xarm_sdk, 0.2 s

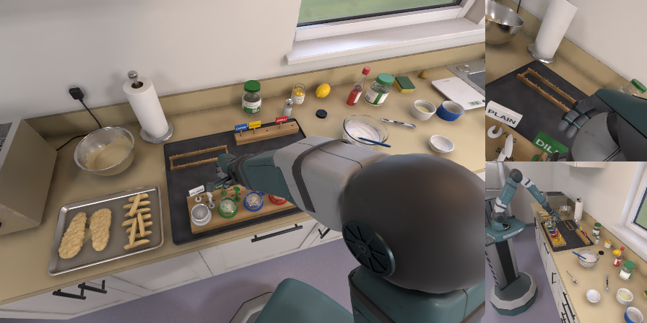R 246 509 107, -14 10 -98, 58 81 0, 33, tips 15 23 124, 24 70 126, 6 70 125. Base. Head 40 55. Camera -4 220 738, 44 37 -82, 64 -77 0
arm.set_servo_cartesian([245.8, 508.6, 106.8, 180.0, -10.0, 144.4])
arm.set_gripper_position(288)
arm.move_thumb(15.0, 23.0, 124.3)
arm.move_index(23.7, 70.5, 125.7)
arm.move_middle(6.4, 70.5, 125.3)
base.move(0.0, 0.0, 0.0)
head.move(39.9, 54.7)

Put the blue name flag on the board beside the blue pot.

arm.set_servo_cartesian([257.9, 514.8, 132.6, 179.6, -9.4, 144.0])
arm.move_thumb(14.9, 23.1, 124.3)
arm.move_index(23.6, 70.4, 125.7)
arm.move_middle(7.2, 70.5, 125.1)
base.move(-0.1, 0.0, 0.0)
